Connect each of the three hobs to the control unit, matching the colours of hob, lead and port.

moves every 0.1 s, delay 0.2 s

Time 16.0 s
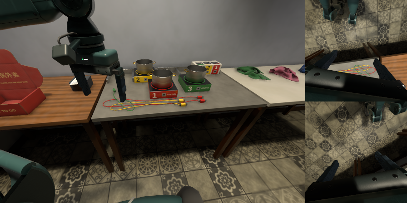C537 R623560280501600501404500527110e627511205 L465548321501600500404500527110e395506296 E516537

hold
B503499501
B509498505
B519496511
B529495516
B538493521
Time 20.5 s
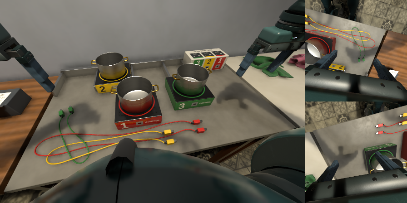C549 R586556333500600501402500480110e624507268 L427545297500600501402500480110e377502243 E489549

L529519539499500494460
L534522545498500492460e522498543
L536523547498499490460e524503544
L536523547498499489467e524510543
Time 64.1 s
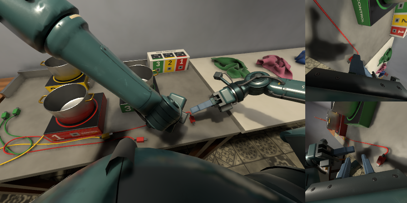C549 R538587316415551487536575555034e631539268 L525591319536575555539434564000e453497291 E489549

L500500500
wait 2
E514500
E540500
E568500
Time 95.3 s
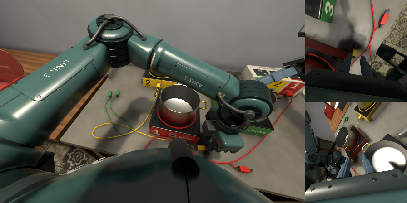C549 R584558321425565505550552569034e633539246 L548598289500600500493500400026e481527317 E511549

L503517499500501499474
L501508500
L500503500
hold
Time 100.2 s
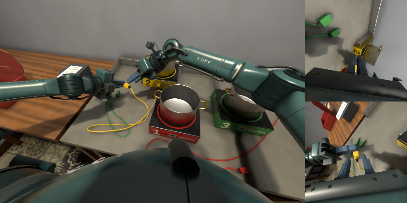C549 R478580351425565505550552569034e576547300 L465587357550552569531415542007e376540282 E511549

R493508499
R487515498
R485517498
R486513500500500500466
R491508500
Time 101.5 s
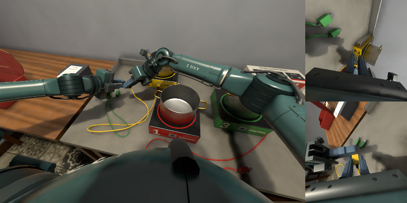C549 R471587351425565505550552569018e571550301 L465587357550552569531415542016e376540282 E511549

L499499499
L495495494
R501500500 L490492490
R508499499501500500500 L484494495499501502500
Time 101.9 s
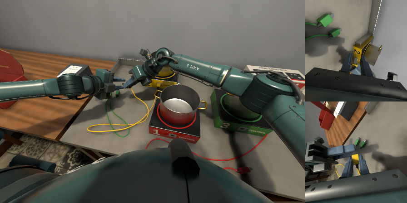C549 R471587351425565505550552569018e571550301 L465586356550552569531415542026e376540282 E511549

R516498499502499500500 L483499503498502505500
R526501504505496499500 L487504507496505512500
R534503510508493497500 L492508507494509520519
R541504515512491495500 L495509506491514525500
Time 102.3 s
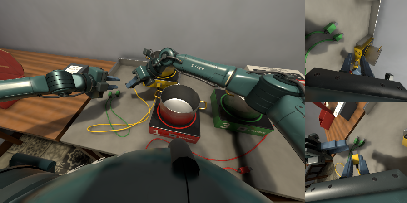C549 R476587351425565506549550571018e574550300 L459585355548557567536418544026e373539276 E511549

R547504517516489493500 L495510505489517527500
R550505515518486492500 L496509503487519527500
R551507513519484492500e524497491 L495508503486520526500
R549512508519484491500 L495507503486521524500
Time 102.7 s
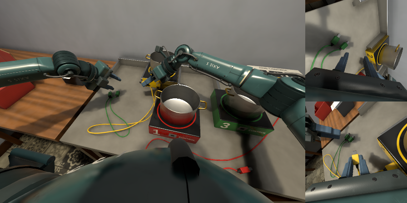C549 R494588357429570508541531586018e582550298 L456589358535580549571443542045e377537284 E511549

R548516503519484490500 L495508503485522522500
R544514499517484491500 L495507503483523520500e530489533
R539510497514485492500 L495506504483522518500e532488531
R530504497511488493500 L496505504486517513500
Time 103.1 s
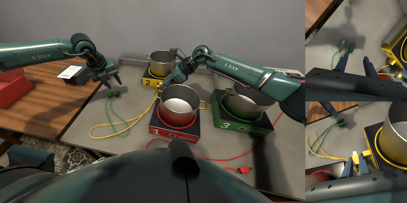C549 R515593359436576513521501598018e593550293 L454592359516596521595479524045e387533299 E511549

R523499498509491494500 L497504504490513509500
R512498499505495497500 L497503502494507505500
R504499499
hold
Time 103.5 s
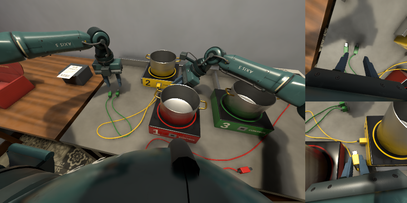C549 R527594358441580515505485599018e601550289 L453593361501600500600499503045e398530309 E511549

R500500500500500500500
L500501501501499500481
L500508507501497500500
L500518513500495500500
L500528516500493500500
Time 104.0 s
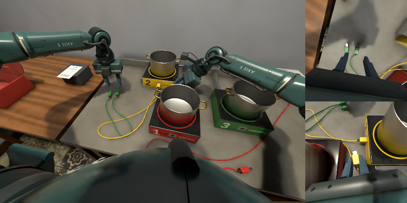C549 R527594358441580515504484599018e601550288 L453594361500600500600500503044e399530310 E511549

L500534515500493500500
L500530510
L500521504500498500500
L500511501
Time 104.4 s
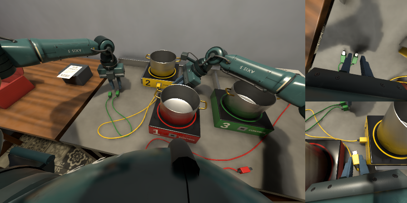C549 R527594358441580515504484599018e601550288 L452604367500600500599500512026e403534313 E511549

L500503500
hold
L500500500500500500474
hold
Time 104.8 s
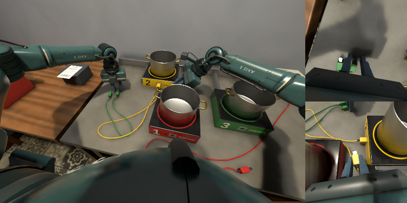C549 R527594358441580515504484599018e601550288 L453610368500600500599500514026e405537314 E511549

hold
hold
hold
hold
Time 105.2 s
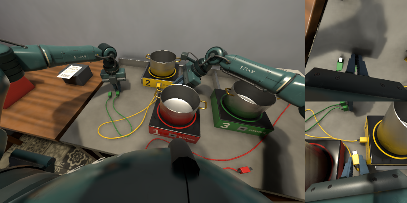C549 R527594358441580515504484599018e601550288 L452610368500600500599500514008e405537314 E511549

L500499500
L500491500
L500481502
L500471510501500500500
L499465518502500500500
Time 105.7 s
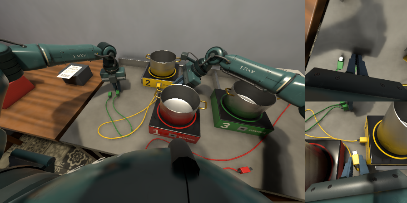C549 R527594358441580515504484599018e601550288 L453607368500600500599500514007e404536314 E511549

L500463525503500501500
L500464531504500501500
L499466534505501501500
L499467534505500501500
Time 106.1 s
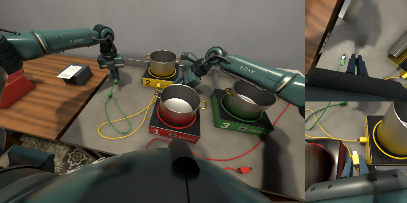C549 R527594358441580515504484599018e601550288 L452593376500600503599500514007e407531315 E511549

L499468531505500501500
L500471529504500500500
L500478522503500500500
L500486515
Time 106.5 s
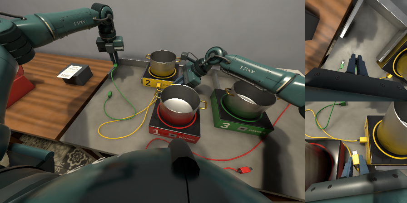C549 R527594358441580515504484599018e601550288 L452579390499600510599500513007e416527319 E511549

L500493507
hold
L500500500
hold
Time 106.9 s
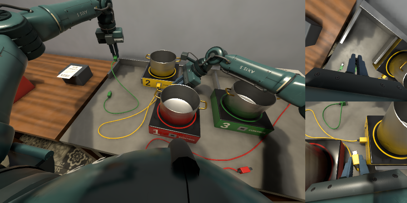C549 R527594358441580515504484599018e601550288 L452573395499599511599500513007e422525321 E511549

R502499500501499500500
R511496501504495497500
R522493501508491495500
R533490504512486492500
R542488507515483490500
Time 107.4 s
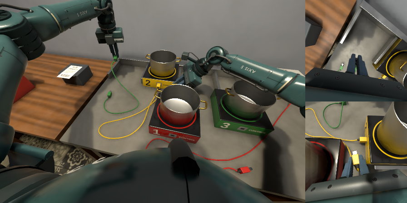C549 R529594358442580515501482598018e602549288 L452573395499599511599500513007e422525321 E511549

R547488511516480488500
R550491513515479488500
R551496515515479488500
R551500515514480488500
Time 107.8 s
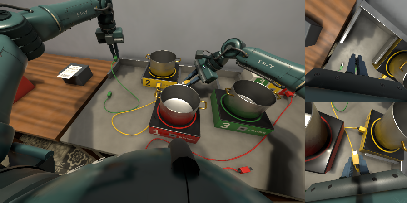C549 R545589361449584519474464590018e607546284 L452573395499599511599500513007e422525321 E511549

R551503514512481488500
R550503513511482489500
R547504511509485491500
R542504509507489493500
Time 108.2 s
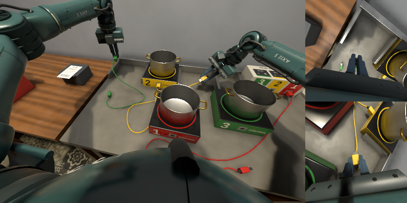C549 R567589367458588522444456570018e610544283 L452573395499599511599500513007e422525321 E511549

R533503506504493495500
R524502504503495496500
R512501502
hold
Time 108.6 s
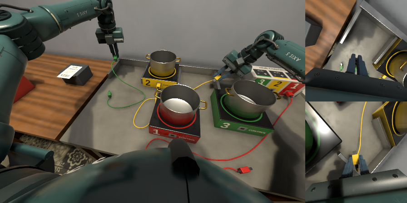C549 R585590371463590524428456554018e610544282 L452573395499599511599500513007e422525321 E511549

hold
R500500500
R502500500
R512500499
R523501497
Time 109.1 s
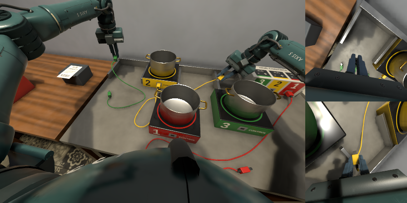C549 R588590371465590525426457552018e610544282 L452573395499599511599500513007e422525321 E511549

R536503494 L500500500
R544504489
R548504483500502500500
R548504478499505500500
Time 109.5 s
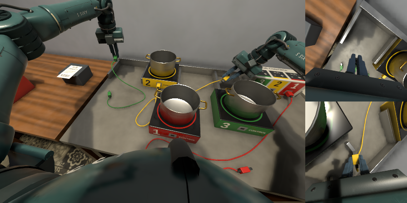C549 R597591370464590525426456552018e611544281 L452573395499599511599500513007e422525321 E511549

R544504477497513502500
R537503480496521503500
R530503484496531504500e521498473
R525502488495538505500e519495473
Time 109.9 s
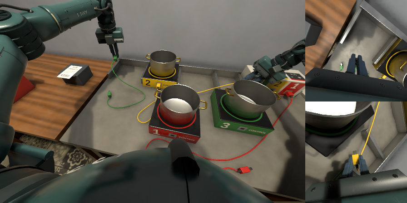C549 R617593361466590527432456559018e618545274 L452573395499599511599500513007e422525321 E511549

R520501490495541507500e516497475 Le500497499
R519501492496542509500
R518502493498542510500
R517502493499542511500
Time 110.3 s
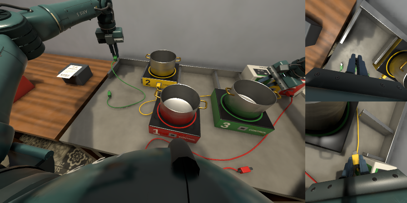C549 R628593356475590536475458587018e625543263 L452573395499599511599500514007e422524321 E511549

R516502494500542512500
R517502494500542512500
R518502495502541513500
R518502496504540515500
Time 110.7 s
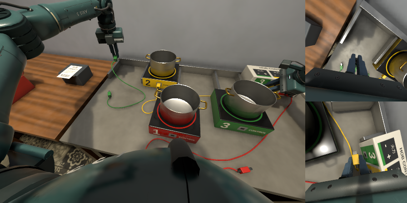C549 R635594353487588547536461584018e630544253 L452573395499599511599500513007e422524321 E511549

R518503496505540516500
R519503497506540516500
R521503497507539516500
R522504497508538517500
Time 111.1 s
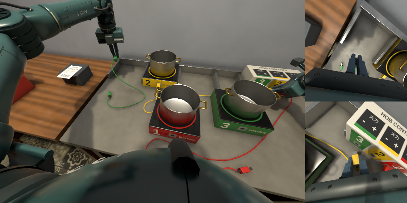C549 R643595351499584555584471546018e632544247 L452573395499599511599500513007e422524321 E511549

R520508498508534516500e502499495
R517511500507527513500
R512514502505517508500
R506516503502508504500
